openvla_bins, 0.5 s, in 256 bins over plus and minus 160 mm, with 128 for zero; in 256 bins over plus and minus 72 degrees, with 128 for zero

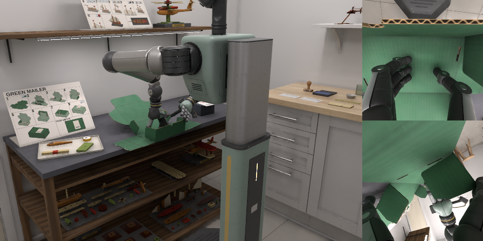R -42 -5 1864, -62 68 -39, 52 -3 -86, 126, tips 0 -102 125, 23 102 129, 0 102 129, -23 102 129. L -135 65 1759, 1 95 32, -73 23 -65, 45, tips 0 32 145, 23 -31 147, 0 -31 146, -23 -31 147. Base. Camera 1423, -1 -95 -31

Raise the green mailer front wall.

125 134 130 123 127 122 255 128 128 128 128 128 128 128 128 128 128 128 128 128 128 128 128 128 128 89 128 128 128 128 128 128 128 128 128 128 128 128 128 128 128
